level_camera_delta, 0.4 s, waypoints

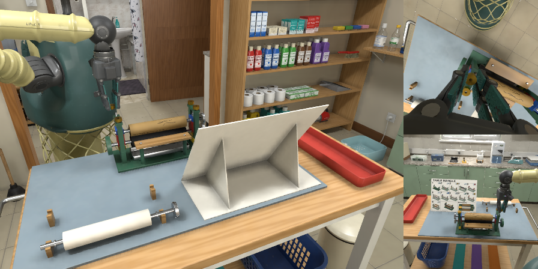R -307 345 897, -2 100 -1, 83 2 55, 20. Base. Camera 1439, 0 46 89, 100 0 0

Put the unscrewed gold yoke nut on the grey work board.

R417497448500601499491 B500500500
